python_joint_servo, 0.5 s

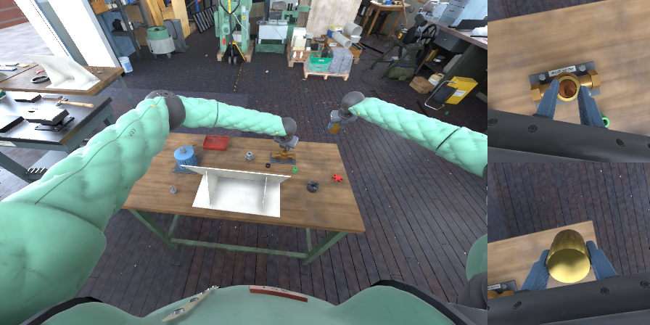R joints 63 59 -72 85 -120 68 -143, 901 -550 1026, 35 -13 -93, -16 -98 8, 53. L joints 82 0 -111 74 -112 52 51, 834 -273 947, 32 -21 -93, -56 -83 -1, 29. Torso joints 880. Head -3 49. Camera 146 -12 1635, 65 -3 -76, -5 -100 0
right.servo_j([1.101, 1.030, -1.263, 1.481, -2.098, 1.183, -2.494])
right.gripper.move(0.053)
left.servo_j([1.433, 0.009, -1.940, 1.292, -1.949, 0.904, 0.898])
left.gripper.move(0.029)
torso.move(0.880)
head.move(-0.046, 0.850)

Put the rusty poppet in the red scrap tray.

right.servo_j([1.101, 1.032, -1.263, 1.484, -2.099, 1.184, -2.492])
right.gripper.move(0.042)
left.servo_j([1.445, 0.014, -1.933, 1.306, -1.941, 0.916, 0.898])
left.gripper.move(0.001)
